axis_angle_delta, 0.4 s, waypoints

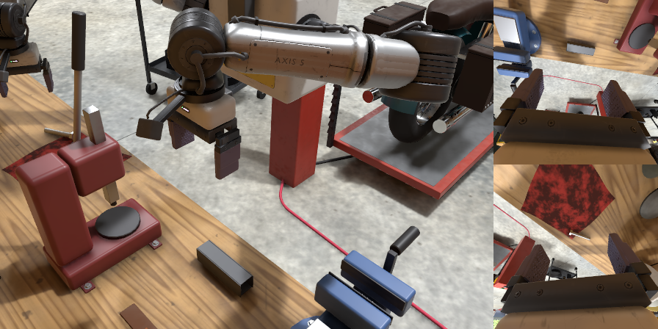R 552 -288 260, -6 -10 -99, 87 -49 0, 94. L 509 343 374, 0 0 -100, 0 -100 0, 94. Base. Camera 845 784 775, -55 -57 -61, -72 69 0

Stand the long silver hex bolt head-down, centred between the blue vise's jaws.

right position: -1.5 -4.7 -3.5; rotation: -0.04 0.04 -1.00 27.9
left position: 0.0 0.0 0.0
